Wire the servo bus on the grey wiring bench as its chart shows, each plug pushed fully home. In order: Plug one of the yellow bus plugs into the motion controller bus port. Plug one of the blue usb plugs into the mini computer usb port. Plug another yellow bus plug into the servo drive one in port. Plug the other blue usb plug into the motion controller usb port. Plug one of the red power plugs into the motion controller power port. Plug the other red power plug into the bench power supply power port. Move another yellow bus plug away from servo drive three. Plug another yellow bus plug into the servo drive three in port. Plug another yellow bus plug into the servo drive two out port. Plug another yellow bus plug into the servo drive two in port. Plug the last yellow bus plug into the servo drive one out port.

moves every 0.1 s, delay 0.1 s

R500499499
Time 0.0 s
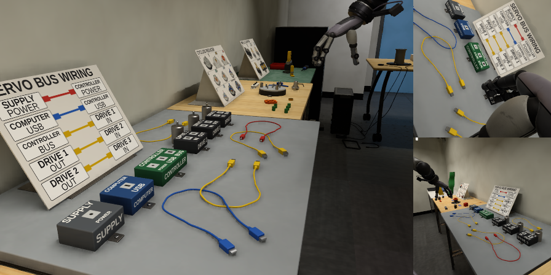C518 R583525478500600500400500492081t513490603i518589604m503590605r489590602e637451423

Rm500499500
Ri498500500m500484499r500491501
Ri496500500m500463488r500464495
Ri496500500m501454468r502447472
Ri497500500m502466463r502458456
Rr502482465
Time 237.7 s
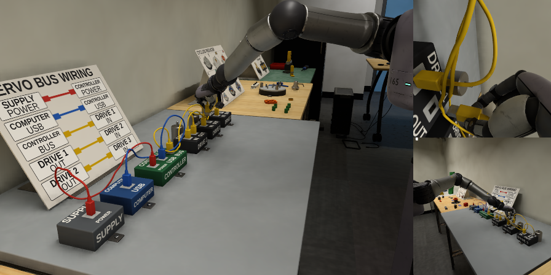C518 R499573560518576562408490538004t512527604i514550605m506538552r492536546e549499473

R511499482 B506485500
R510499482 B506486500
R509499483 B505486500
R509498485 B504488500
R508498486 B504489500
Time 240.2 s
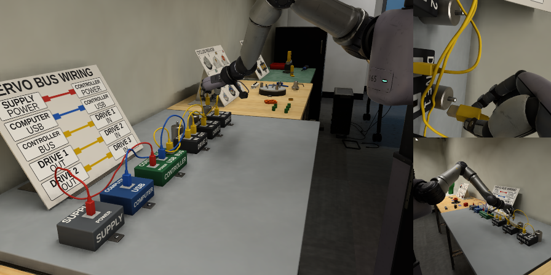C518 R500565559480575563402489482004t512527604i514550605m506538552r492536546e547481486

R504495501500469502500e496500533
R504495501500469502500
R504496501500468502500
R504495501500468501500
R504495502500468501500
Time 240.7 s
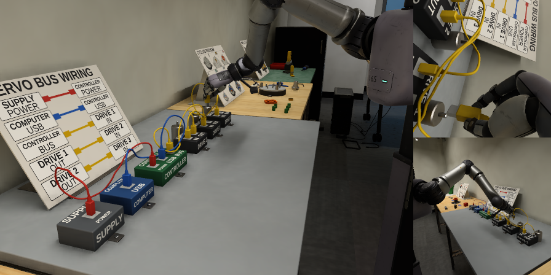C518 R500564559452574547421487440004t512527604i514550605m506538552r492536546e546481500

R503495503500469501500
R503496503500469502500
R503496503500469502500
R504496503499469502500
R504496503499470501500
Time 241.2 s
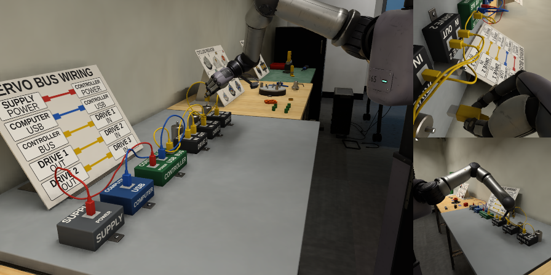C518 R501562559434573521457486411004t512527604i514550605m506538552r492536546e545485514

R504496503499472501500
R503497502500476501500e503512525
R503498502500480501500e506506524
R502498501500487501500
hold
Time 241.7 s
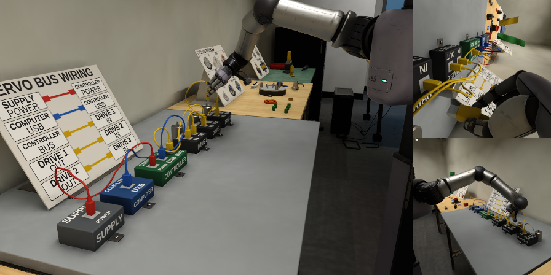C518 R502561560431572493494485401004t512528604i514550605m506538552r492536546e546491527

hold
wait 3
R500499499
hold
R500499498
hold
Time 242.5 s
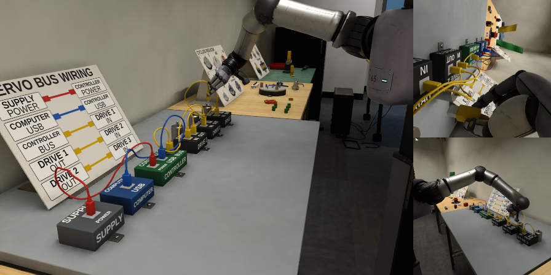C518 R502561560431571492495485401004t512528604i514550605m506538552r492536546e546491527

hold
hold
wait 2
R501499498 B500498500
R502499496 B501497500
R502499495 B501496500
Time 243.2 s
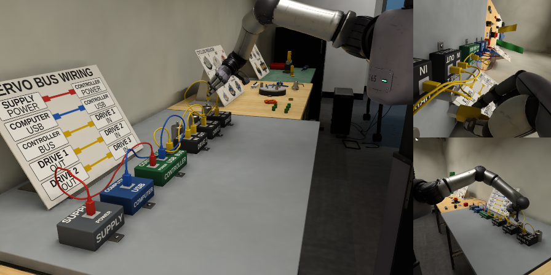C518 R502561560431572492495485401004t512528604i514550605m506538552r492536546e546491527

R503500494 B501495500
R503499492 B501494500
R504499491 B501493500
R504499490 B501491500
R504499488 B502490500
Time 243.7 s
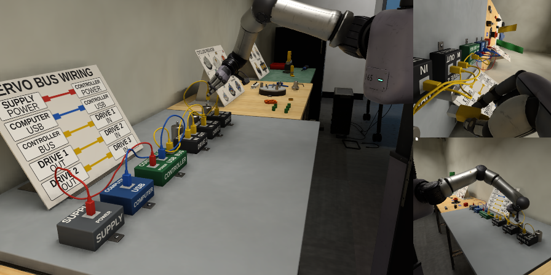C518 R502561560430571492495485401004t512528604i514550605m506538552r492536546e545490528

R505499488 B502490500
R505499486 B502489500
R506499485 B502488500
R506499484 B502487499
R506500484 B502486499
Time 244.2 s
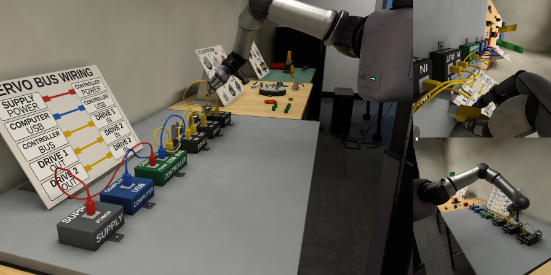C518 R501561560430571492495485401004t511528604i514550605m506538552r492536546e542488529

R507499483 B503485500
R507499482 B503485500
R507499481 B503485500
R507499480 B503484500
R508499480 B503483500
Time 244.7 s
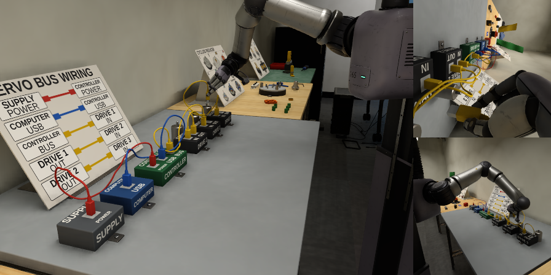C518 R501561560430571493495485401004t511528604i514550605m506538552r492536546e539485531

R508499480 B503483500
R508499479 B503483500
R508499478500499500500 B503483499
R508499478 B503482499
R508499479 B503482500
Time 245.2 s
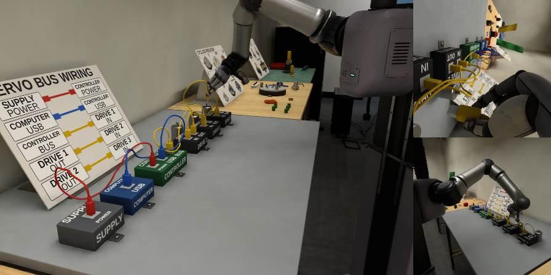C518 R501561561430571492495485401004t511528604i514550605m506538552r492536546e536482533

R508499480 B503482500
R508499479 B503483500
R508499479 B503483500
R508499479 B503483500
R508500480 B503483500
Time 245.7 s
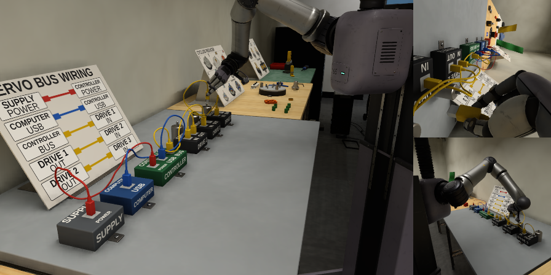C518 R501561561430571492496485401004t511528604i514550605m506538552r492536546e534479536

R508500481 B503484500
R508499481 B503485500
R507499481 B503485499
R507499481 B502485499
R506499483 B502486500
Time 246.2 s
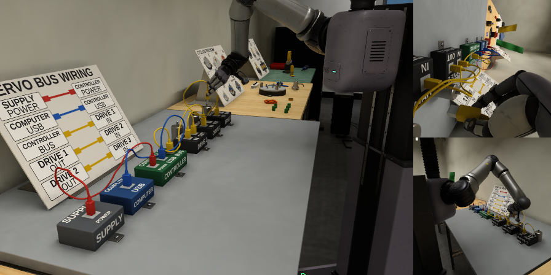C518 R501561561430571492495485401004t511528604i514550605m506538552r492536546e532477538

R507499484 B502487500
R506499484 B503488500
R506499485 B502489500
R505499487 B502490500
R505499488 B501490500
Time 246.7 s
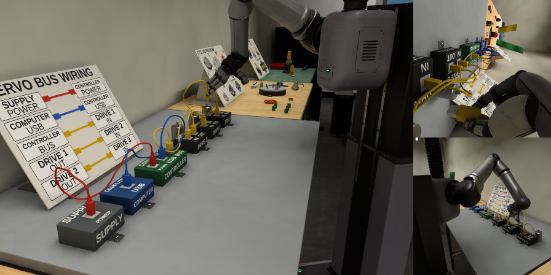C518 R501561561431572492495485401004t511528604i514550605m506538552r492536546e532476540

R505499489 B502491500
R504500491 B501493500
R503499492 B501494500
R503499492 B501495500
R503499494 B501496500
